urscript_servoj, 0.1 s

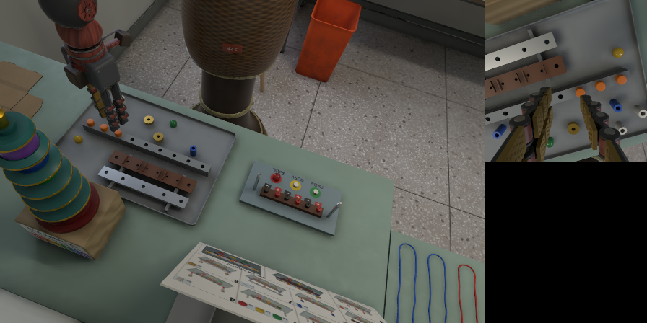R joints 26 26 36 84 1 35 5, 558 -258 147, 0 1 -100, -53 -85 -1, 36. Torso joints 340. Base. Camera 1016 -1 743, -53 8 -84, -6 99 13
servoj([0.4615, 0.4519, 0.6197, 1.4619, 0.0169, 0.6112, 0.0789])
rq_move(186)
set_torso([0.340])
set_base([0.000, 0.000, 0.0000])

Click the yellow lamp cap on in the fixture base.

servoj([0.5214, 0.4998, 0.6050, 1.4133, 0.0040, 0.6273, 0.1867])
